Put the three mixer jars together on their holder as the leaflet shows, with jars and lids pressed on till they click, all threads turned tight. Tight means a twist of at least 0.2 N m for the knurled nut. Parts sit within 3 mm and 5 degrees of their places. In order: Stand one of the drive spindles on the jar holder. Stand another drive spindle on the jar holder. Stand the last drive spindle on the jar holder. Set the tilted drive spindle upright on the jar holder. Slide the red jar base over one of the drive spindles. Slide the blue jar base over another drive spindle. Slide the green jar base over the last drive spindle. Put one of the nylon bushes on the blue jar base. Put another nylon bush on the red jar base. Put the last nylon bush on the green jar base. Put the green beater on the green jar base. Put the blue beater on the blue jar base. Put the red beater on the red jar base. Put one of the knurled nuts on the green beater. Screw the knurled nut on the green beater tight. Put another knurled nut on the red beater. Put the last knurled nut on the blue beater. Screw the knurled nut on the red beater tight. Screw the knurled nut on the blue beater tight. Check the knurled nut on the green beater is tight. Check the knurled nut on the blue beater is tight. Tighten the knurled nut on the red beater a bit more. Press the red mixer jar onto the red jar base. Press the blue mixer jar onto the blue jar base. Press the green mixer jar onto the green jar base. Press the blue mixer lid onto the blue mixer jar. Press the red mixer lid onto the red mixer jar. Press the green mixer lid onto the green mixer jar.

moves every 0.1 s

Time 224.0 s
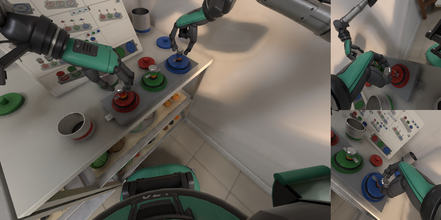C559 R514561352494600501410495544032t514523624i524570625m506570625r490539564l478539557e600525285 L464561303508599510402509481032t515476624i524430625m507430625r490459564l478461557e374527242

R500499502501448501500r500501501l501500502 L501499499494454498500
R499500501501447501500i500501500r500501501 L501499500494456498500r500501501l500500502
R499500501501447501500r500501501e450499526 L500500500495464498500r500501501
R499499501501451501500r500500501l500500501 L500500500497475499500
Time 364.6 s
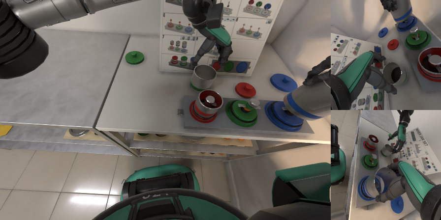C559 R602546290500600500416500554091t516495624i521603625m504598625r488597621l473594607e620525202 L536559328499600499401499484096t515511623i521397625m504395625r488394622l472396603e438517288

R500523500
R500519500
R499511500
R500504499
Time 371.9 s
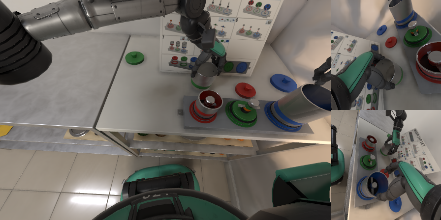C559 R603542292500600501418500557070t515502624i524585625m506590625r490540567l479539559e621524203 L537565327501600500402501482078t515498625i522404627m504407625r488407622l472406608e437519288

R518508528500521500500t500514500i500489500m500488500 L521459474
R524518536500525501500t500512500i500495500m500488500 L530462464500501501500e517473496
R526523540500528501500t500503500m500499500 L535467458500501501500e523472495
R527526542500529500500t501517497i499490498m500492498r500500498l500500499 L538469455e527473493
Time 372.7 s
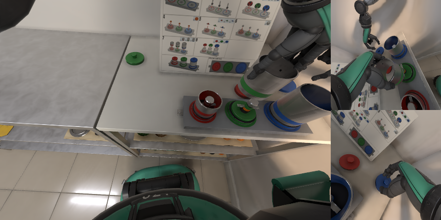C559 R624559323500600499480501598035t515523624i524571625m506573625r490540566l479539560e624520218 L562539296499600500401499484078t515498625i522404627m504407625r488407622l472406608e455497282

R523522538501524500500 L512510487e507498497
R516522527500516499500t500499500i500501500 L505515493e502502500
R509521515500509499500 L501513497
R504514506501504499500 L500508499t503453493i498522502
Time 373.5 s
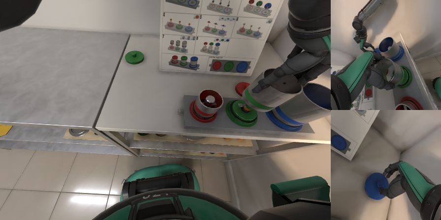C559 R631570335500600500505500600039t515520624i524574625m506574625r490540566l479539560e625520226 L565545292500600500401500484078t515498625i521404627m504407625r488407622l472406608e457497281

hold
L499501499
L500507499501500499500
L500515499
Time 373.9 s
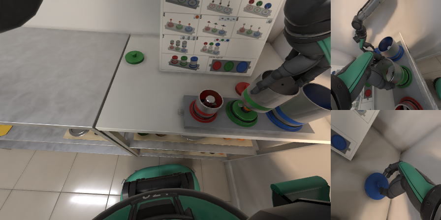C559 R631570335500600500505500600039t515520624i524574625m506574625r490540566l479539560e625520226 L565546292500600501401500484078t515498625i521404627m504407625r488407622l472406608e457497281

L500522499
L500524499500501499500
Re500500499 L500521500e499516506
L500516500500500500500e498515505
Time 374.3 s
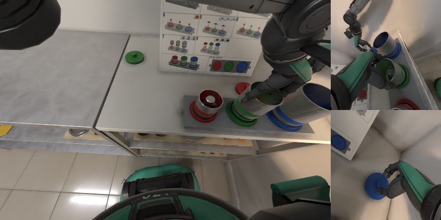C559 R631570335500600500505500600039t515520624i524574625m506574625r490540566l479539560e625521226 L565557292501600501401501485078t515498625i521404627m504407625r488407622l472406608e456502283

L500509499
L500503499
Lt501454493m501520498
hold
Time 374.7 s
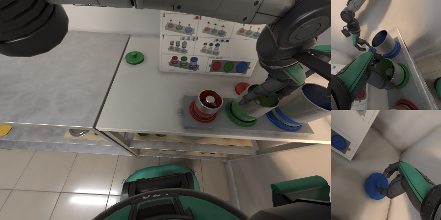C559 R631571335500600500505500600039t515520624i524574625m506574625r490540566l479539560e625521227 L565559292501600501401501485078t515498625i521404627m504407625r488407622l472406608e457504284

hold
L500499499
hold
L500502499
L500505499e500507502
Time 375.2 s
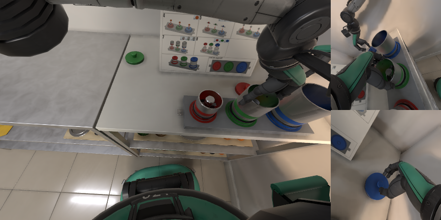C559 R631571335500600500505500600039t515520624i524574625m506574625r490540566l479539560e625521227 L565559292501600501401501485078t515498625i521404627m504407625r488407622l472406608e457504284

L500507499e500510503
L500506500e499511503
L500506500
L500508500
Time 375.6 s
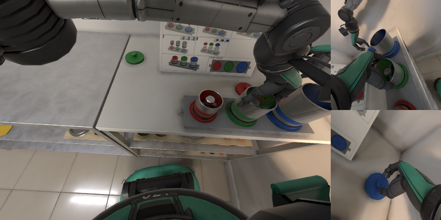C559 R631570335500600500505500600039t515520624i524574625m506574625r490540566l479539560e625521227 L566561292501600501401502485078t514498625i521404627m504407625r488407622l472406608e457508285

L499510500
L499513500e500512503
L499515501e499514503
L500517501t504451492i499523502m500516498e500515503
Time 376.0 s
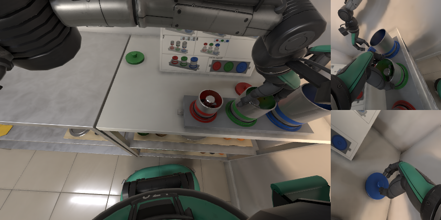C559 R631570335500600500505500600039t515520624i524574625m506574625r490540566l479539560e625521227 L566562292502600501401502484078t514498625i521404627m504407625r488407622l472406608e457511286

hold
hold
L499516501
hold
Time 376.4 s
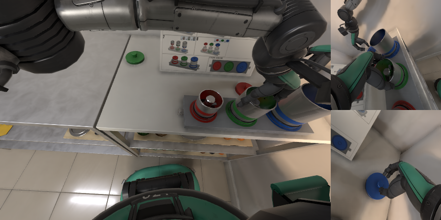C559 R631570335500600500505500600039t515520624i524574625m506574625r490540566l479539560e626521227 L566562292502600501401502484078t514498625i521404627m504407625r488407622l472406608e457512286

R501502501 L499515501500500501500t503462497i499517502m500512499
R503510501 L499508500500499501500t501487501i500506501m500504500
R505519501 L500501500500498500500t500501500i500500501m500500501r500499500
R504522501 L500500500t500502500i500500501m500499500r500498500l500499499
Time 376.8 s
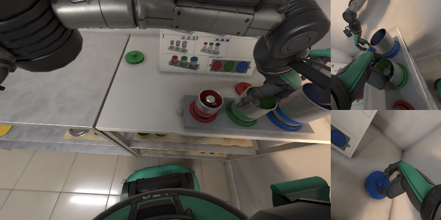C559 R632575335500600500505500600039t515520624i524574625m506574625r490540566l479539560e625521227 L566561291502600501402502483082t513501625i522402626m504406625r488407622l472406608e456511286

R501517500 Lt501501500i500499500m500499500r500497500l500498499
R500509499 L499500500t500501501i499500500m500498500r500497500l500497499
Lt501505500i500497499m500493500r500493500l500494497
Lt502508498i500490495m500490500r500491500l500492496
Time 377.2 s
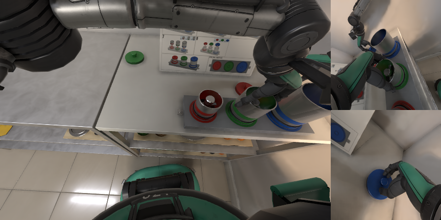C559 R633579335500600500505500600039t515520624i524574625m506574625r490540566l479539560e625521227 L566561292502600501402502483094t513508624i522397625m504401625r488400622l472402606e456511286

L499499500t502506498i500489494r500492500
L500488500i499489494
L500476499t500502500i499498498
L500471499i500503502
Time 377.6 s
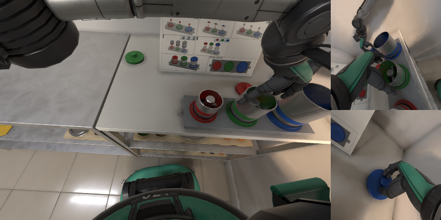C559 R632579335500600500505500600039t515520624i524574625m506574625r490540566l479539560e625521227 L565555291502600501402502482096t515513623i521388620m504395625r488394622l472396603e456509285

L500473499t500499501i500506504e502481495
L500483500i500506503
L500493500
hold
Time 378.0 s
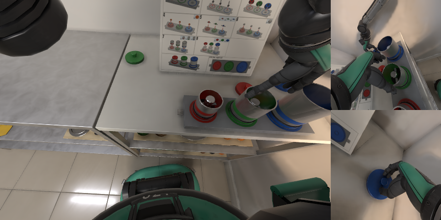C559 R632579335500600500505500600039t515520624i524574625m506574625r490540566l479539560e625521227 L566549291502600501402502482096t515511623i521395624m504395625r488394622l472396603e456504284

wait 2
Li501500500r500501500
Lm501499500r500521500l501508504
Lt500501500i502499500m502499500r500548487l503536505
Li502499500m502499500r502560458l507560486
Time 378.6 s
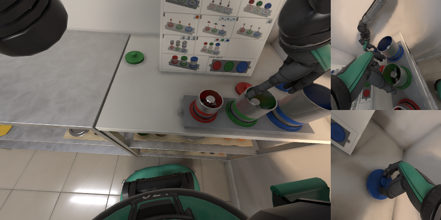C559 R633579335500600500505500600039t515520624i524574625m506574625r490540566l479539560e625521227 L566549291502600501402502482096t515512623i522394624m505394625r488433615l474423609e456504284

Lm502499500r502539449l506552460
Lr502515464l505525456
Lr501502487l500503475
Lr500500498l500500492
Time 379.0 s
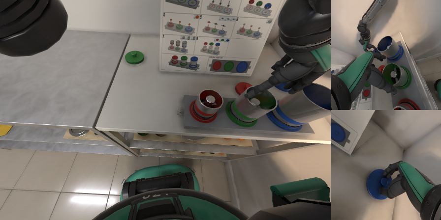C559 R633579335500600500505500600039t515520624i524574625m506574625r490540566l479539560e625521227 L566549291502600501402502482096t515512623i523394624m506394625r490460570l479461564e456504284

Rt500502500i500498500m500498500 L498500501t500493501i500503501m500503500r500499496l500499495
R499500499500499500500t500505500i500495500m500495500 L488500506t500488501i500508501m500509500
R498500499500498500500 L475499513t500485501i500511501m500513500r500500497
Rt500504500i500495500m500495500 L460499522500499500500t500488500i500512500m500512500
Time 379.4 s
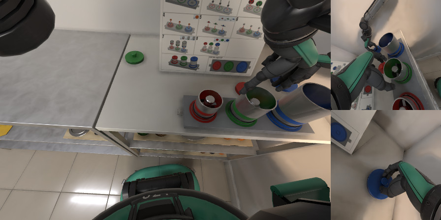C559 R632579334500600500504500600030t515524624i524569625m506569625r490540566l479539560e625521227 L558549295502600502402502482079t515498624i523404626m506405625r490460567l479461560e451505285

Rt500503500i500495500m500495500 L450499527t500488500i500511500m500512500
Rt500503500i500495500m500495500 L444499529t500486500i500511500m500512500e450507500
Rt500503500i500495500m500495500 L444499529501500500500t500492500i500512500m500512500e450506496
Rt500504500i500495500m500495500 L444499530t500495500i500511500m500512500e455508494
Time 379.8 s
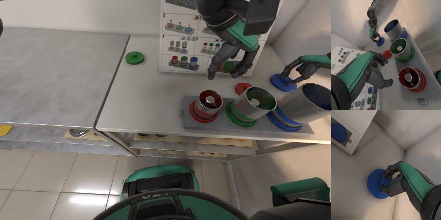C559 R632579335500600500503500600022t515527624i524564625m506564625r490540566l479539560e625521227 L538549306503600502402503482053t515485624i523417626m506418625r490460566l479461560e431509285

R500500499t500499500i500495500m500495500 L444500530500499501500t500497500i500505500m500505500
Rt500504499i499498499m500498499l500500499 L444498530i500505500m500505500
Rt501513496i499496498m500496497r500500497l500500498 L444499529t500497500
Rt502522493i498493497m499494496l501500497 L445499530501500500500t500499500i500502500m500502500e467509487
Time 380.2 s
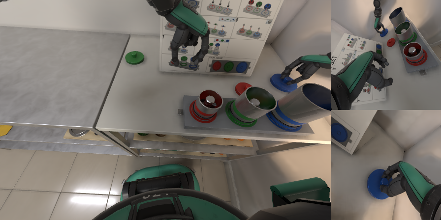C559 R632579334500600500503500600019t516528624i524562625m506562625r490540565l479539559e625521227 L512549321502600503402503481041t515482624i523426626m506426625r490460566l479461560e414514282

R500497499t502522493i499491497m499492496r500500497 L445500531501499500500t501491499i500505499m500505499r500500498l500500498e472506487
R499485498501498500500t501520494m499491497r500500497l501500497 L445501532t500498500i500502500m500501500r500500499l500501500
R497470496501496500500i498490497r500500497 L447502534500499501500i500499500m500499500
R490456489500490500500i498490497r500500497l500500498 L451505538500498501500t500503500r500500501l500500501
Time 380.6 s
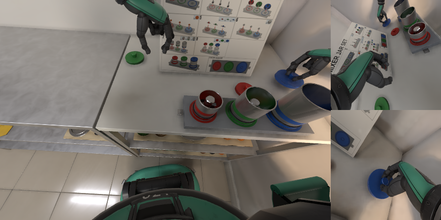C559 R632573334500600501501499600017t515530624i524562625m505561625r491540561l479539556e625520225 L492549333502600503402503480036t515478624i523428625m506428625r490460565l478461559e403518277

R483449480500484501500m500491496r500500497l500500498 L455509542500496501500
R478447474500481501500 L460512545500491501500t500501500e503504502
R476448470500481501500r499501497l500501498 L464514548499486501500e508501505
R474451465500483502500 L467514551499484501500e515501509
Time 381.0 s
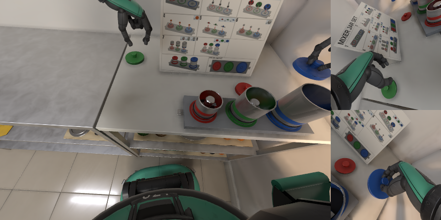C559 R622549322499600501473499596017t515530624i524562625m505561625r490540558l479540553e624519219 L472555355501600502406502465040t515480624i523426625m506426625r490460566l478461560e404520278

R472457460500484502500 L470517550499484501500e521504512
R471466456500481501500r500501499l500501499e496505479 L476520543500486501500e521505511
R471476453499476500500 L482525533500487501500
R472485453499474499500 L490526520500491501500
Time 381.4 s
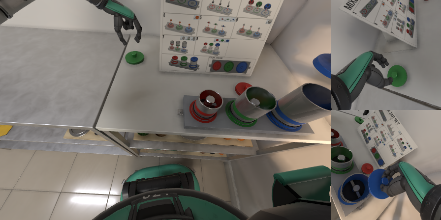C559 R610536304499600501446499584017t515530624i524562625m505561625r490541557l478541552e622521209 L463565371500600500415500448040t515480624i523426625m506426625r490460566l478461560e413523282

R474491457499474499500r500502499l500501499 L496522509500495500500
R481504467499477500500 L500515502
R488515478499481500500 L500508501501499500500
R494518490499489500500 L501503500
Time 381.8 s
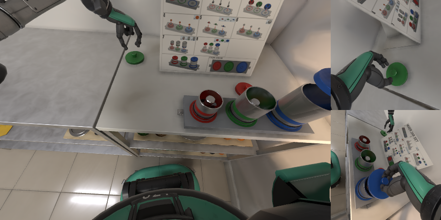C559 R602539292500600500424500564017t515530624i524562625m505561625r490543556l478542551e620524203 L462571372500600500416500445040t515480624i523426625m506426625r490460566l478461560e414526283

R498514497
R499510500500499500500
R500507500
hold
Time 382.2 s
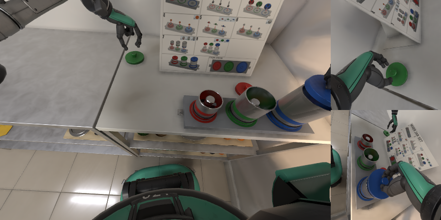C559 R602543291500600500422500563017t515530624i524562625m505561625r490543556l478542551e620524201 L462571372500600500416500445040t515480624i523426625m506426625r490460566l478461560e414526283

hold
hold
R500502499499500501500 L500500500
R501505499
R502506499499500502500
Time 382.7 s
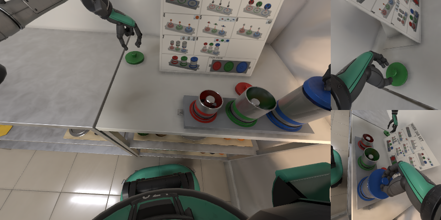C559 R602544291499600499422500563017t515530624i524562625m505561625r490543556l478542551e620524201 L462571372500600500416500445040t515480624i523426625m506426625r490460566l478461560e414526283

R501505499499500502500
R500503499499500501500
hold
hold
R500500499
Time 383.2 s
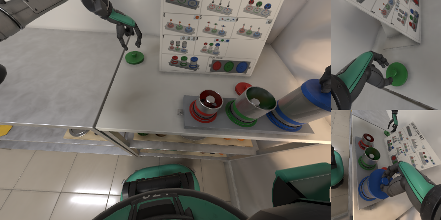C559 R603545291497600498423499563017t515530624i524562625m505561625r490543556l478542551e619525201 L462571372500600500416500445040t515480624i523426625m506426625r490460566l478461560e414526283

R500501499
R500503499
R499504499
R500506500
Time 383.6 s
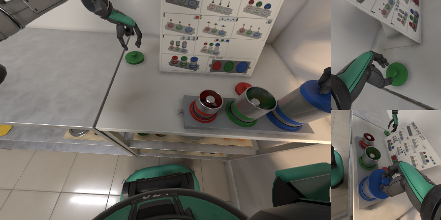C559 R602547291497600498422499563017t515530624i524562625m505561625r490543556l478542551e619525200 L462571372500600500416500445040t515480624i523426625m506426625r490460566l478461560e414526283

R500506500
R500506499
R500508500
R501510500
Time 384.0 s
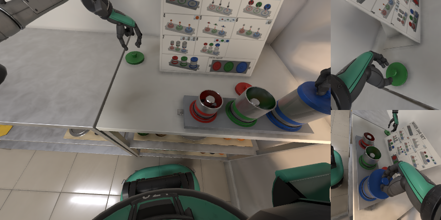C559 R603548291498600498423499563017t515530624i524562625m505561625r490543556l478542551e619525200 L462571372500600500416500445040t515480624i523426625m506426625r490460566l478461560e414526283

R501512500
R501514500
R501516500
hold
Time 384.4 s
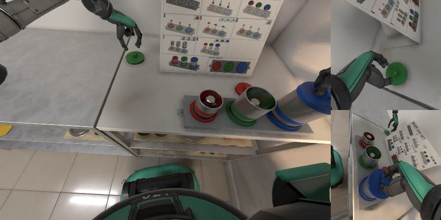C559 R603548291498600499423499563017t515529623i524561625m505561625r490543556l478542551e620525200 L463571372501600500416501445040t515480624i523426625m506426625r490460566l478461560e414526283

hold
hold
R501508500499498500500t501510498i499495499m500496499
R500501500500498500500t500501500i500500501m500499500
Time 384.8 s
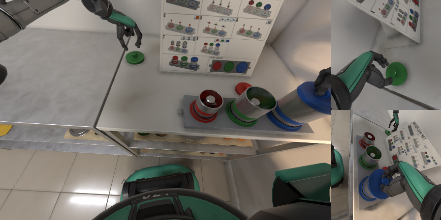C559 R603548291498600498422500563017t515529623i524561625m505561624r490543556l478542551e620525201 L463571372501600500416500445040t515480624i523426625m506426625r490460566l478461560e414526283

R500500500t500499500i500501500m500501500
Rt500499500i500502500m500502500
Rt500499500i500503500m500502500
R500500499t500498500i500503500m500503500
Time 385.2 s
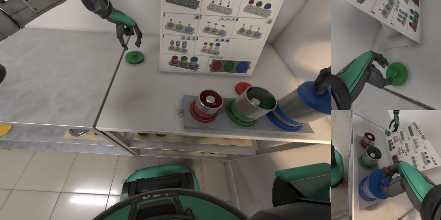C559 R602548291498600499422499562022t515527624i524564625m505563625r490543556l478542551e619525200 L462571372500600500416500445040t515480624i523426625m506426625r490460566l478461560e414526283

Rt500491500i500511500m500511500r500499504l501498502
R500498500t500489500m501511500l500499503
R500488500500499500500t500490500i500507500m501507500r500497504l501498506e502501504
R499477501t500497500i500501500r500499505l500500504e504500510
